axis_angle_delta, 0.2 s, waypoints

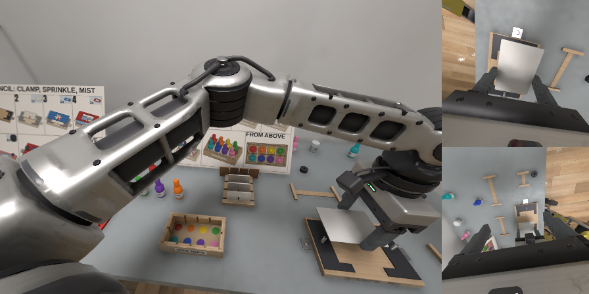R 493 -240 266, 0 0 -100, -89 -46 0, 110. L 403 -116 82, -1 1 -100, 92 39 0, 73. Base. Head 29 35. Camera 117 42 398, 72 39 -58, 48 -88 0

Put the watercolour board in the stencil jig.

right position: 0.0 0.0 0.0
left position: 0.1 -2.8 -2.2; rotation: -0.01 -0.12 -0.99 1.8; gripper: 6.3
base: 0.0 0.0 0.0
